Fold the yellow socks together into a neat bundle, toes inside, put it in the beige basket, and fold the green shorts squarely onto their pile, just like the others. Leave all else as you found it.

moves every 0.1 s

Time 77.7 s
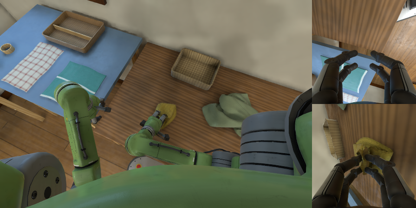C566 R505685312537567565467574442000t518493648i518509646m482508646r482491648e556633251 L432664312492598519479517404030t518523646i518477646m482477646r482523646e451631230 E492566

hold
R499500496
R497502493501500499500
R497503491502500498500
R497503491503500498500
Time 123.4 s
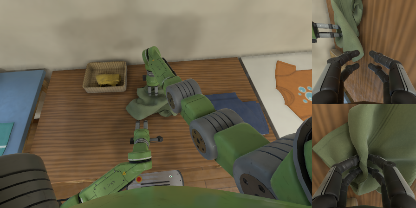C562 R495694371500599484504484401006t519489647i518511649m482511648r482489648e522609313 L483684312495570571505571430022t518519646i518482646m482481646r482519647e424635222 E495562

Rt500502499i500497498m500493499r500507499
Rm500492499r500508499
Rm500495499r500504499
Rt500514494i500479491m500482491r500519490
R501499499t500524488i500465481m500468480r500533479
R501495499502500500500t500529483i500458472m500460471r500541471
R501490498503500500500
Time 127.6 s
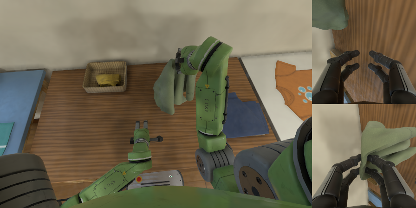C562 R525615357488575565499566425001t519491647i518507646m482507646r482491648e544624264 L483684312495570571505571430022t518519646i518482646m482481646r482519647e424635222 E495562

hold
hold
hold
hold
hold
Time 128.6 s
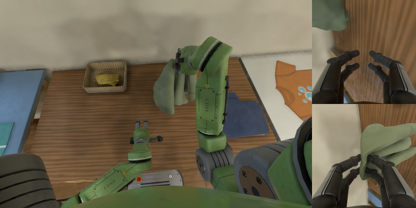C562 R525615357488575565499566425001t519491647i518507646m482507646r482491648e544624264 L483684312495570571505571430022t518519646i518482646m482481646r482519647e424635222 E495562

hold
hold
hold
hold
hold
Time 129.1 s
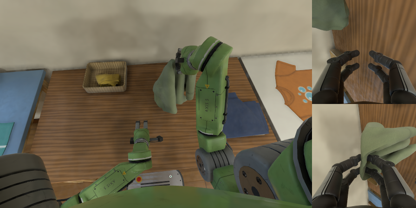C562 R525615357488575565499566425001t519491647i518507646m482507646r482491648e544624264 L483684312495570571505571430022t518519646i518482646m482481646r482519647e424635222 E495562

hold
hold
hold
hold
hold
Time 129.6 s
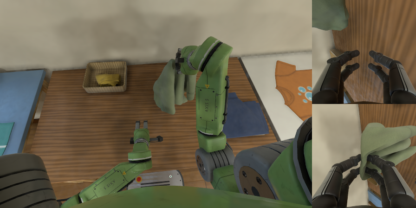C562 R525615357488575565499566425001t519491647i518507646m482507646r482491648e544624264 L483684312495570571505571430022t518519646i518482646m482481646r482519647e424635222 E495562

hold
hold
hold
hold
hold
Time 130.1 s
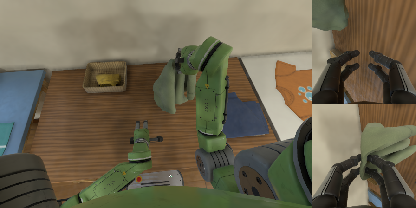C562 R525615357488575565499566425001t519491647i518507646m482507646r482491648e544624264 L483684312495570571505571430022t518519646i518482646m482481646r482519647e424635222 E495562

hold
hold
hold
hold
hold
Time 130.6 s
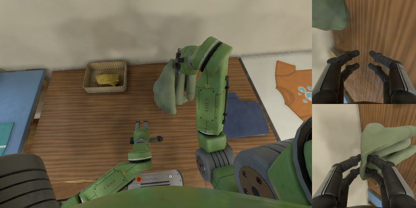C562 R525615357488575565499566425001t519491647i518507646m482507646r482491648e544624264 L483684312495570571505571430022t518519646i518482646m482481646r482519647e424635222 E495562

hold
hold
hold
R500497499501501502500
R499494499501502504500
R498491499500503505500
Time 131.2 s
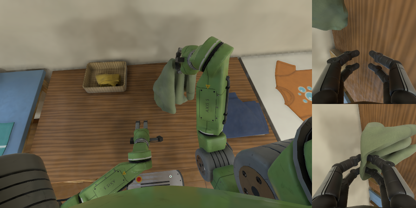C562 R525615357487574566496566425001t519491647i518507646m482507646r482491648e544624264 L483684312495570571505571430022t518519646i518482646m482481646r482519647e424635222 E495562

R497489500500504507500
R496487500500506509500
R496485500500507511500
R495484501500507512500
R495484501500507512500
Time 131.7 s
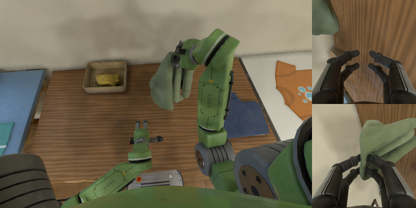C562 R523608358482572567477563426001t518491647i518507646m482507646r482491648e544623268 L483684312495570571505571430022t518519646i518482646m482481646r482519647e424635222 E495562

R495485500500508512500
R495485500500508512500
R495486501500508513500
R495487500500508513500
R494488500501507512500
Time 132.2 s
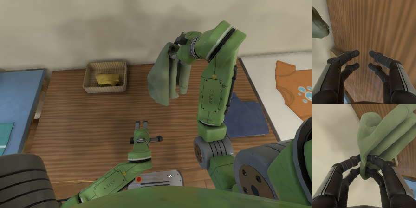C562 R520602359477568570455556430001t518491647i518507646m482507646r482491648e543622273 L483684312495570571505571430022t518519646i518482646m482481646r482519647e424635222 E495562

R493489500500507512500
R494490500499508512500
R494490500498508512500
R494490500498508512500
R493491500497508512500
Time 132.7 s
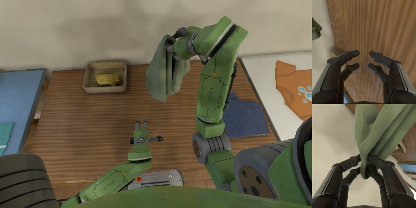C562 R516596360472564572435543437001t518491647i518507646m482507646r482490648e542622276 L483684312495570571505571430022t518519646i518482646m482481646r482519647e424635222 E495562

R493491500497507512500
R493492500497507512500
R494491500497508512500
R494492500497508512500
R493492500497507512500
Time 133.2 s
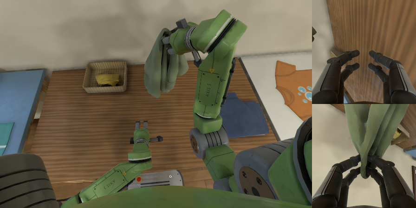C562 R512592361469561573418521447001t518491647i518508646m482507646r482490648e540621280 L483684312495570571505571430022t518519646i518482646m482481646r482519647e424635222 E495562

R492493500497507512500
R492493500497508512500
R493494499497508511500
R493494499497507511500
R493495499497507511500
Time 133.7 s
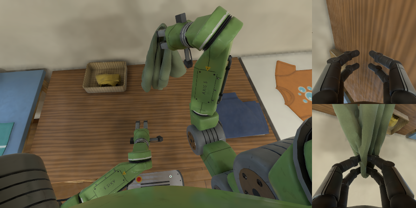C562 R508589362466559573409500458001t518491647i518507646m482507646r482490648e538621283 L483684312495570571505571430022t518519646i518482646m482481646r482519647e424635222 E495562

R494496499498506510500
R495497499498505508500
R497498499499504506500
R498498499499503504500
hold
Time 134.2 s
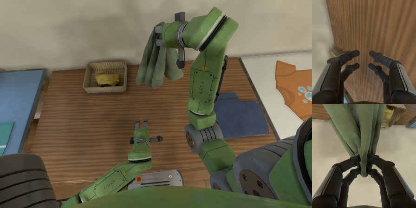C562 R505588362465557574407486467001t518491647i518508646m482507646r482490648e537621284 L483684312495570571505571430022t518519646i518482646m482481646r482519647e424635222 E495562

hold
hold
hold
hold
hold
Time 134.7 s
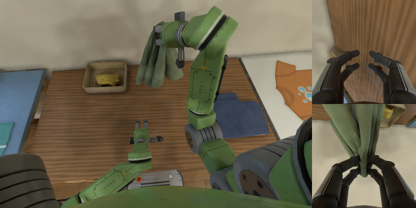C562 R505588362465557574407486467001t518491647i518507646m482507646r482490648e537621284 L483684312495570571505571430022t518519646i518482646m482481646r482519647e424635222 E495562

hold
hold
hold
hold
hold
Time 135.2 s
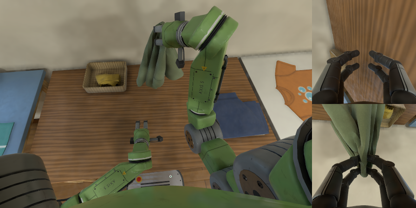C562 R505588362465557574407486467001t518491647i518507646m482507646r482490648e537621284 L483684312495570571505571430022t518519646i518482646m482481646r482519647e424635222 E495562

hold
hold
hold
hold
hold
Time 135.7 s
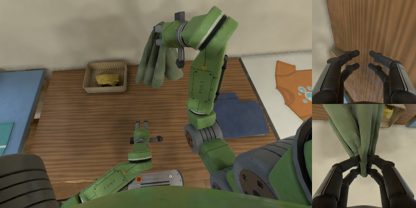C562 R505588362465557574407486467001t518491647i518508646m482507646r482490648e537621284 L483684312495570571505571430022t518519646i518482646m482481646r482519647e424635222 E495562

hold
hold
hold
hold
hold
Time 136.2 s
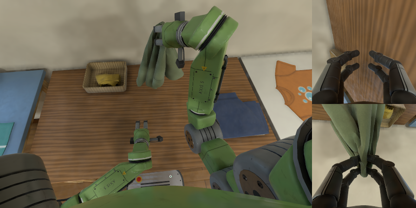C562 R505588362465557574407486467001t518491647i518507646m482507646r482490648e537621284 L483684312495570571505571430022t518519646i518482646m482481646r482519647e424635222 E495562

hold
hold
hold
hold
hold
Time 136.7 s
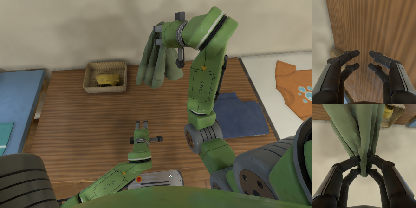C562 R505588362465557574407486467001t518491647i518507646m482507646r482490648e537621284 L483684312495570571505571430022t518519646i518482646m482481646r482519647e424635222 E495562

hold
hold
hold
hold
L500498499501499498500t500504500i500495500m500496500r500505500
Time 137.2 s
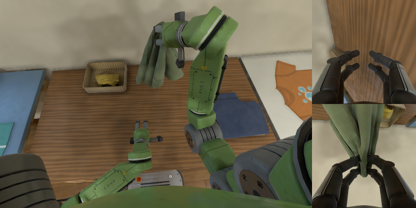C562 R505588362465557574407486467001t518491647i518507646m482507646r482490648e537621284 L483684312495570571505571430022t518519646i518482646m482481646r482519647e424635222 E495562

L500496500502497496500t500510500i500490500m500490500r500510500
L501493501503496493500t500515500i500485500m500485500r500515500
L501491501504495489500t500515500i500484500m500484500r500516500
L501490502505493487500r500511500
L501489502506492486500
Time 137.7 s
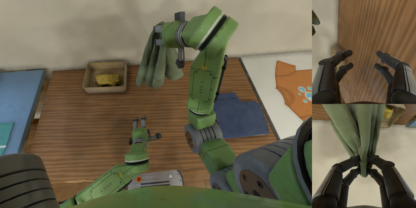C562 R505588362465557574407486467001t518491647i518508646m482507646r482490648e537621284 L483680314500566575525573436058t518537646i518463647m482463646r482536647e422634220 E495562

L502488503506492484500
L502488503506492484500
L502488503507492484500
L502489503507492485500
L503488503506492485500
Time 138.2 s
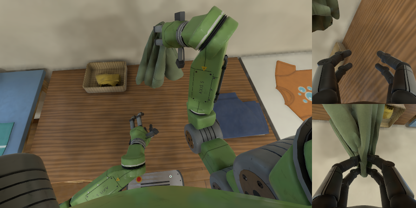C562 R505588362465557574407486467001t518491647i518508646m482507646r482490648e537621284 L485674316506556583555567450060t518538646i518462646m482462646r482538647e419633218 E495562

L503488503506492484500
L503489503506493484500
L503489504505494483500
L504489504505495483500
L504489504505496483500
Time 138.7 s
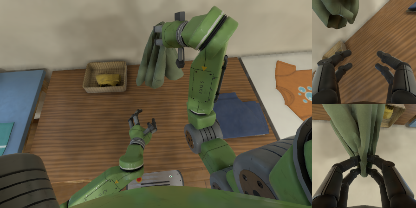C562 R505588362465557574407486467001t518491647i518508646m482507646r482490648e537621284 L486668319512545588578550464060t518538646i518462646m482462646r482538647e418633217 E495562

L504488504505496482500
L504489504505496482500
L505489504505497482500
L506489505505497483500
L506489505505496483500
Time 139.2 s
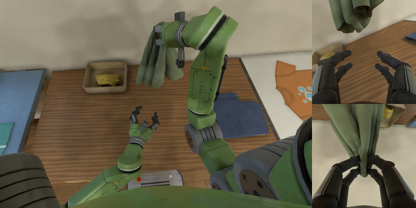C562 R505588362465557574407486467001t518491647i518507646m482507646r482490648e537621284 L489661322519532593593524473060t518538646i518462646m482462646r482538647e418633215 E495562

L506490505504496483500
L505491504504497484500
Re500500499 L504492504504497487500e502507502
L503495502502498492500
L502497500501499496500
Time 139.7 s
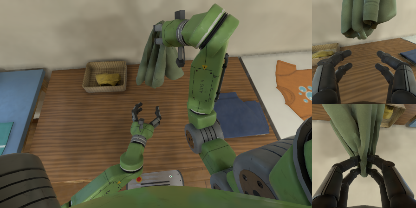C562 R505587362465557574407486467001t518491647i518507646m482507646r482490648e537620284 L491656324520523595598504478060t518538646i518462646m482462646r482538647e419635216 E495562

hold
hold
hold
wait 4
L501499499501500502500t500496500i500504500m500504500r500496500
L501499499501500504500t500491500i500509500m500509500r500490500
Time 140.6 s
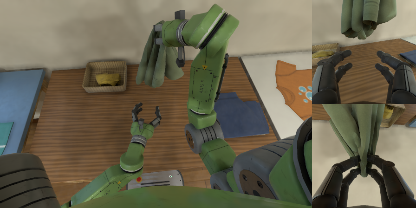C562 R505587362465557574407486467001t518491647i518507646m482507646r482490648e537620284 L491656324520522595598504479059t518537646i518462646m482463646r482537647e419635217 E495562

L501498500502500506500t500488500i500512500m500512500r500488500
L501498501503500508500t500496500i500504500m500504500r500496500
L502498501503500511500t500492498i500512497m500512497r500489497
L502497501503501512500t500498500i500502500m500502500r500498500
L502496502504501514500t500496500i500504500m500504500r500497500
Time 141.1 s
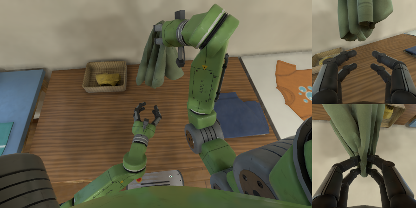C562 R505587362465557574407486467001t518491647i518507646m482507646r482490648e537620284 L492656325517521596595521479033t518525645i518476645m482476645r482524645e420636219 E495562

L502496502505500516500t500492498i500512497m500512497r500488497
L502497502505500517500t500499501i500501501m500500501r500499501
L502497502506500518500t500495499i500508498m500508498r500492498
L502496503506500518500t500504502i500494502m500494502r500506502
L502497503505500518500
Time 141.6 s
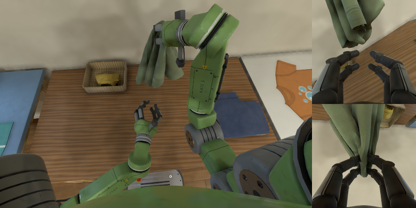C562 R505587362465557574407486467001t518491647i518507646m482507646r482490648e537620284 L492654327511516598584552482023t518520646i518482645m482481645r482518645e422638222 E495562

L502497502505501518500
L502497502505501518500
L502497503505500517500
L501497503506500517500
L501498503506501518500
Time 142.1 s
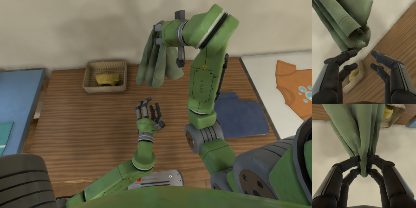C562 R505587362465557574407486467001t518491647i518507646m482507646r482490648e537620284 L493653329508510599565575487032t518524647i518476646m482476646r482524647e425639224 E495562

L501497503505501518500
L501497503505500518500
L501498503505500518500
L501498503505500518500
L500498502505500517500
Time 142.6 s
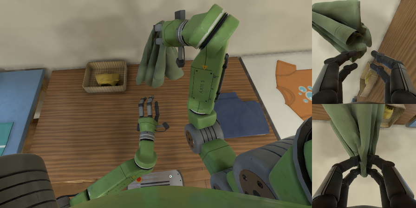C562 R505587362465557574407486467001t518491647i518507646m482507646r482490648e537620283 L493651332507503600532595495032t518524647i518476646m482476646r482524647e427640225 E495562

L500497503504500516500
L500498503503499515500
L501498503502498515500
L501498503501498514500
L500497503501498514500
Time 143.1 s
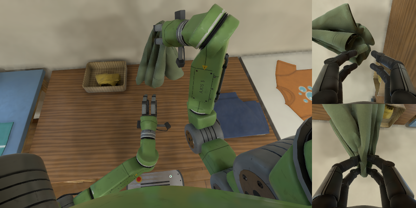C562 R505587362465557574407486467001t518491647i518507646m482507646r482490648e537620283 L494650334504499600505600500032t518524647i518476646m482476646r482524647e429640226 E495562

L500498503501497515500
L500498503502497515500
L501498503502498514500
L501498503501498514500
L500498503501498515500
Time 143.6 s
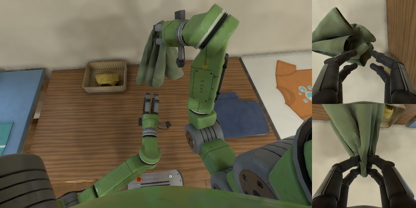C562 R505587362465557574407486467001t518491647i518507646m482507646r482490648e537620283 L493650336500497600477597503032t518524647i518476646m482476646r482524647e432641228 E495562

L500498503502498515500
L500498503502498514500
L500498503501497514500
L500499503501497515500
L501499503502498514500
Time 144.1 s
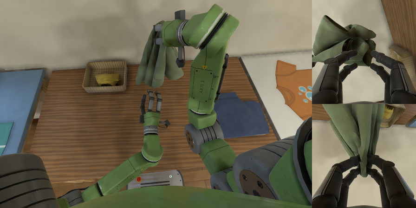C562 R505587362465557574407486467001t518491647i518507646m482507646r482490648e537620283 L493649338497495600454589503032t518524647i518476646m482476646r482524647e434641230 E495562

L501498503502498513500
L500498503501498512500
L500499502501498511500
L500499502501499509500
L500499501501499508500
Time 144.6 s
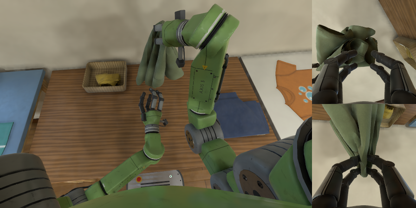C562 R505587362465557574407486467001t518491647i518507646m482507646r482490648e537620283 L493648340495491599434575504032t518524647i518476646m482476646r482524647e436642231 E495562

L500499501501499506500
L500499500500499504500
hold
hold
hold
L499500501
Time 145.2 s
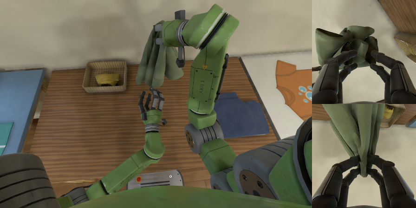C562 R505587362465557574407486467001t518491647i518507646m482507646r482490648e537620283 L493648341495491599429570503032t518524647i518476646m482476646r482524647e437642231 E495562

L498501505
L496501508
L495500510
L496500512
L497500512
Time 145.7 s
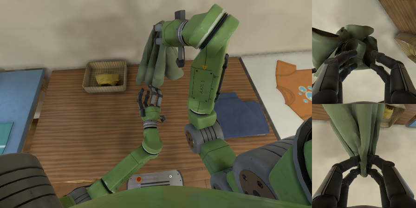C562 R505587362465557574407486467001t518491647i518507646m482507646r482490648e537620283 L491649346495490599429571503032t518524647i518476646m482476646r482524647e439642231 E495562

L498498512
L499497512
L500497510
L500498506
L500499502
